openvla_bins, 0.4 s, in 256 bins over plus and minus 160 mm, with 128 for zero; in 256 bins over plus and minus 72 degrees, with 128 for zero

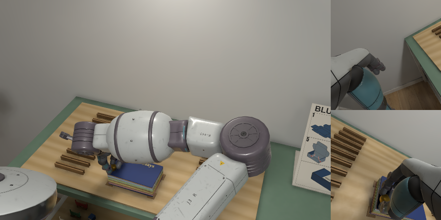R -183 193 1229, -2 80 60, 54 -50 68, 13, tips 22 40 153, 35 74 154, 9 74 154. L -714 -13 1235, -1 80 60, -21 59 -78, 119, tips 21 13 152, 30 -130 154, 6 -130 154. Base. Camera 985, 1 -80 -61

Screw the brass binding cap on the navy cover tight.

128 128 129 128 191 176 0 128 125 129 127 129 128 128 130 129 128 128 128 128 128 128 255 128 128 128 128 128 128 128 128 128 128 128 128
